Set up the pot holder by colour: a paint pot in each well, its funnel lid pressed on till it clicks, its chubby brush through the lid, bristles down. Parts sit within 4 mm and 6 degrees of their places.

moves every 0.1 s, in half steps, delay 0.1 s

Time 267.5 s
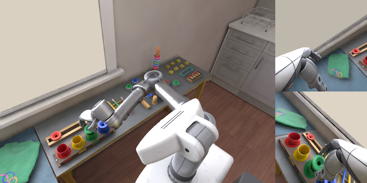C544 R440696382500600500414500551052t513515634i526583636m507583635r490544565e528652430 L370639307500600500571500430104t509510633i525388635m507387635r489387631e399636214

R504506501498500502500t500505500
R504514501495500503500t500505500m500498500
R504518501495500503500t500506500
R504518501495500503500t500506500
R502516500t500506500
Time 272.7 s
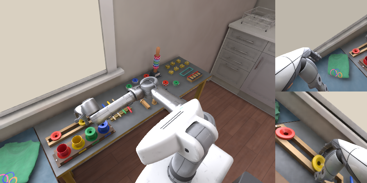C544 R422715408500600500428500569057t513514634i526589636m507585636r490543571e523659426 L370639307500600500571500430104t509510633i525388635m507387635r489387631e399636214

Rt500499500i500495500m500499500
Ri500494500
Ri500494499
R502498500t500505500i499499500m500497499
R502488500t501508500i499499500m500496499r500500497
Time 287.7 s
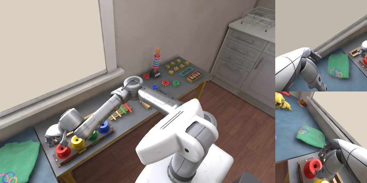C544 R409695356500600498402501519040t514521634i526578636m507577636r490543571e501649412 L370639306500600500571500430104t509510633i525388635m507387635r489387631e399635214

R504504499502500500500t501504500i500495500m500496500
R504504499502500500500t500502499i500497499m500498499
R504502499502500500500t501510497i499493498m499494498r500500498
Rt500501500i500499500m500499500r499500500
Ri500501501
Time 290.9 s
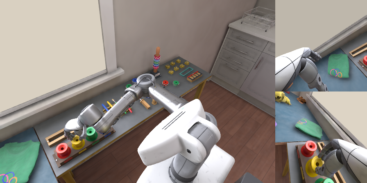C544 R425700368500600500402500519029t515528634i525574635m507574635r489543571e517653424 L370639306500600500571500430104t509510633i525388635m507387635r489387631e399636214

R502520500t500499500
R502496500i501499500
R514480509502496500500
R533470526502488502500
R555474539500482502500e567472540
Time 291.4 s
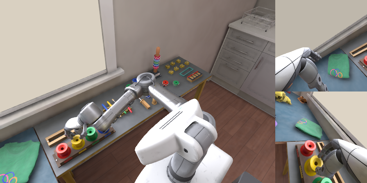C544 R426698370500600500401500516029t515528634i526573635m507574635r489543571e518652425 L369640307501600500571499430104t509510633i525388635m507387635r489387631e399636214

R566490552500476500500i499500500
R559504548500478500500
R540514533498484500500
R521522517
R509528506
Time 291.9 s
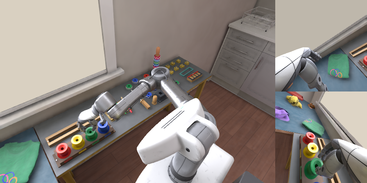C544 R440698381500600500400500499029t515528634i525573635m507574635r489543571e538649434 L370639307500600500571500430104t509510633i525388635m507387635r489387631e400636214

R504528501500500500500
R504530501
R504532501500500498500
R503532503t500503500m500499500
R503518503t500508499i500497500m500497499r500500498
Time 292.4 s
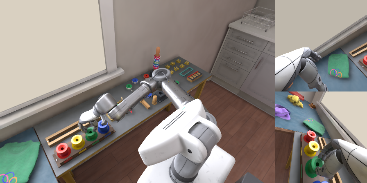C544 R440700381499600500400499498029t515527633i525573635m507573635r489543571e539650434 L370639306500600500571500430104t509510633i525388635m507387635r489387631e399636214

R503496503t501514497i500494499m500494498r500500497
R514478511500496500500t501515497i499493499m500494498r500500497
R534470524500488502500t499494502i500503501m500504502r500500502
R553476537500482502500m500506502
R567490550500476500500e582464518
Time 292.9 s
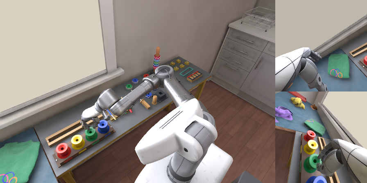C544 R445696385500600500400500492019t516535633i525570635m507571635r489543570e543646436 L369640307501600500571500430104t509510633i525388635m507387635r489387631e399636214

R559502546500478500500e573470512
R540514533500484500500t500499500e550486507 Le497506505
R523524517
R509528506500498498500
R502526500
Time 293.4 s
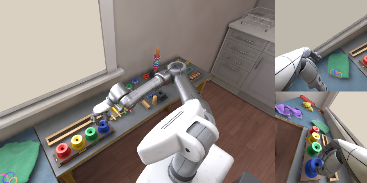C544 R456699394500600500402500478029t515528634i525573636m507574635r489543571e560642439 L370639307500600500571500430104t509510633i525388635m507387635r489387631e400636214

R504530499
R504534501
R504534501498500500500i501501500
R504520501
R504496501i501502500
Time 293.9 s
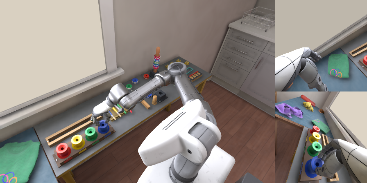C544 R456700394500600500403500477029t515528634i525573635m507574635r489543571e560643439 L370639306500600500571500430104t509510633i525388635m507387635r489387631e399636214

R504476501
R502464498
R505468497i500499500
hold
R502496500
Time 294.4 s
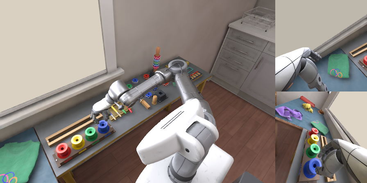C544 R456694394500600500403500477029t515528634i526574635m507574635r489543571e560639439 L370639306500600500571500430104t509510633i525388635m507387635r489387631e400636214

hold
hold
R507490504t500497500i500503500m500503500
R514484511502498502500
R527488533503494505500m500502500
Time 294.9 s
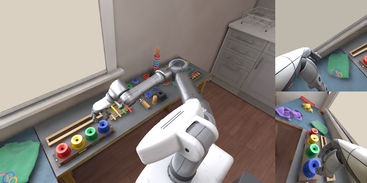C544 R457692395499600501403499477033t514526634i526576635m507576635r489543571e562637439 L370639307500600500571500430104t509510633i525388635m507387635r489387631e400636214

R543496555503490505500
R558498572503488507500e581472496
R565498584504486509500e590466492
R569498587506486512500e591466486
R569500587506486512500
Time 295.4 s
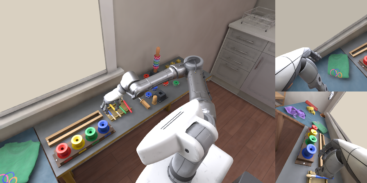C544 R469692413492600503406494467035t514525634i526576635m507576635r489543571e580632438 L370639307500600500571500430104t509510633i525388635m507387635r489387631e399636214

R569504587504486509500
R567506587505486507500
R560522579505486507500
R551542565505488507500
R535560543503492505500
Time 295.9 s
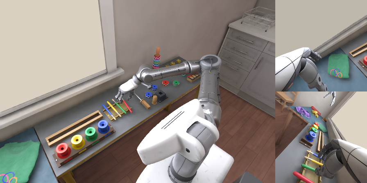C544 R486696436482598506412487455035t514525634i526576635m507576635r489543571e599626433 L370639307500600500571500430104t509510633i525388635m507387635r489387631e399636214

R521570525
R508558510502498500500
R504538501e488516506
R502516498
hold
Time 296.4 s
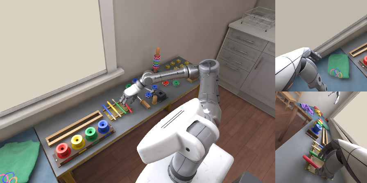C544 R490710441480598506414486452035t514525634i526576635m507576635r489543571e600633433 L370639307500600500571500430104t509510633i525388635m507387635r489387631e400636214

hold
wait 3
R500498498
R498498498
hold
hold
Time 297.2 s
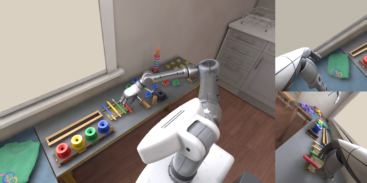C544 R490710441480598506414486452035t514525634i526576635m507576635r489543571e600633433 L370639307500600500571500430104t509510633i525388635m507387635r489387631e400635214

hold
R502512498t501505500i500497500m500497500
R502526498t501506500i500495500m500495500
R502530498t501506500m500495500
R500526498t501505500i500495500m500495500
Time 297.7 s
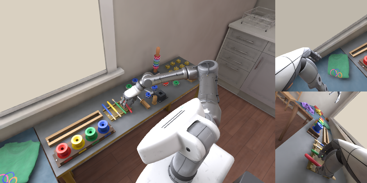C544 R490714441481598506414486452026t515530634i526573635m507573635r489543571e600635433 L370639307500600500571500430104t509510633i525388635m507387635r489387631e400635214

R500516498t501504500i500495500m500495500
Rt501504500i500495500m500495500
Rt501504500i499495500m500495500
Rt501504500i499495500m500495500
Rt500502500i500495500m500495500
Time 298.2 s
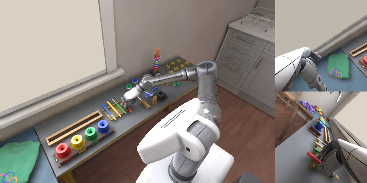C544 R490717441480598506414486452013t516536634i526566635m507565635r489543571e599637434 L370639307500600500571500430104t509510633i525388635m507387635r489387631e400635214

Rt500499500i501500500m500495500
Rt500504499i500499499m500499499
Rt501508498i499497499m500498498r500500497
Rt501508498
Rt501507498r500500497
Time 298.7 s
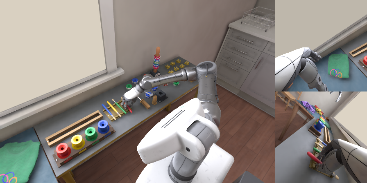C544 R490717441480598507414486452010t516537634i525563635m507563635r489544570e599637434 L370639307500600500571500430104t509510633i525388635m507387635r489387631e400635214

R502490498t501506498m500497499r500500497
R502478498t500504499i500499499r500500497
R500454498i500498499m500497499r500501498
R500428498t500505499r500501498
R493422494496500499500r500501499e496464499
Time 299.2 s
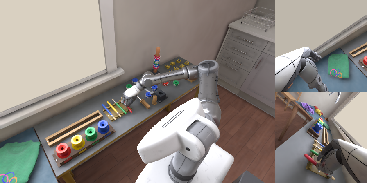C544 R490710441480598507414486452004t517540634i525562635m507561634r489544566e600634433 L370639307500600500571500430104t509510633i525388635m507387635r489387631e400635214

R482430488493502496500i500499500e483474504
R462446477485502493500t500499501i500499501m500499501r500499507e462492512
R438462466474502488500t500501501i500497501m500497501e429508523
R421474458468504487500t500502501i500496501m500496501r500499505e408518526
R414476454466504486500t501504500i500494500m500495500e401520523
